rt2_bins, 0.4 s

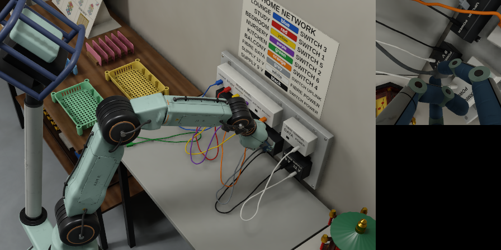R 581 -108 247, 51 2 -86, 86 0 51, 20, tips 0 28 102, 12 1 143, -13 2 144. Base. Camera -269 -919 1465, 40 59 -70, 83 -56 1

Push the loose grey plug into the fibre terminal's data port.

0 171 126 116 128 126 119 224 128 128 128 128 128 128 128 128 128 128 128 128
